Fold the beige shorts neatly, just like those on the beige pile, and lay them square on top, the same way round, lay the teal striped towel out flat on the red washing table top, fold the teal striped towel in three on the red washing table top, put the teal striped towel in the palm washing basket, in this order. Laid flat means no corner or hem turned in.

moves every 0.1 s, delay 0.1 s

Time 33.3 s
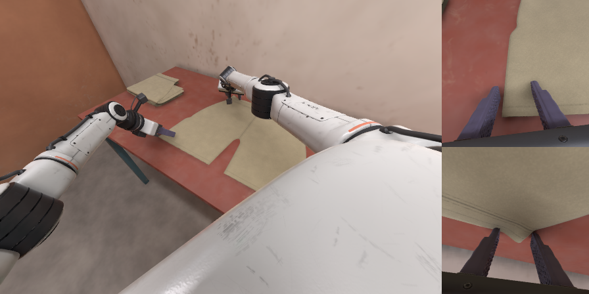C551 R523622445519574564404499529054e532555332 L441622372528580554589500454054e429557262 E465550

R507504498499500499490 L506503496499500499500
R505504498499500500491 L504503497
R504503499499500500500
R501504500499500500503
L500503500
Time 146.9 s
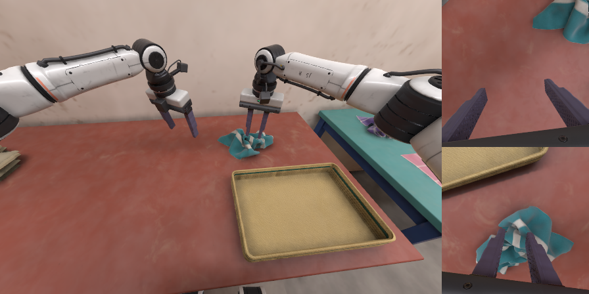C546 R534598360500600503407499537036e579533298 L466592360510598518588500453100e408530294 E500545

R506509500499518500500
R506509501500517500500
R506509501500517500500
R505509501499517500500
R505509501499518500500
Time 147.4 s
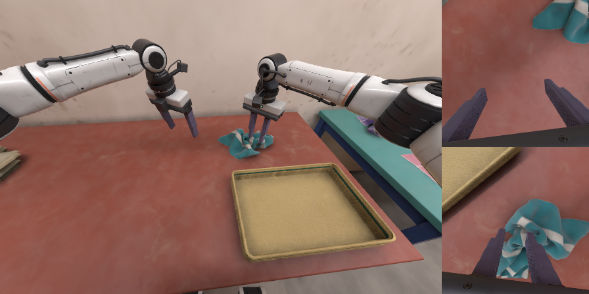C546 R538603360501600502425499566036e581535297 L466592360510598518588500453100e408530294 E500545

R505509500500518501500
R506509501500517501500
R506509501499517500500
R505509501499517500500
R504507500500514500500
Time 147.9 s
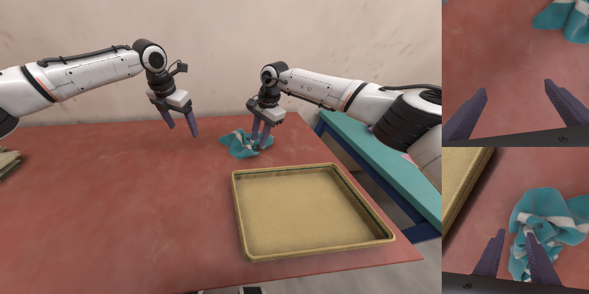C546 R541608360500600500452500588036e582538297 L466592360510598518588500453100e408530294 E500545

R503505500500509500500
R502502500500505500500
hold
R500500500
hold
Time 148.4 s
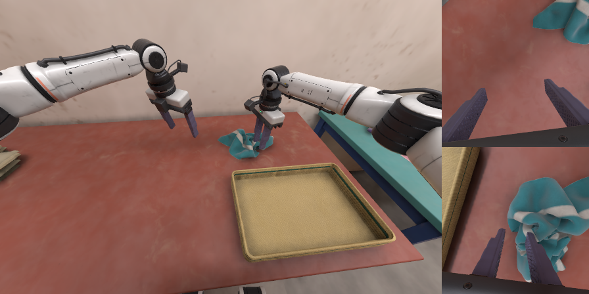C546 R542610360500600500466500594036e582539297 L466592360510598518588500453100e408530294 E500545

R500500500500499500495
R502501499
R506503498
R509505496
R511507495
R512507495
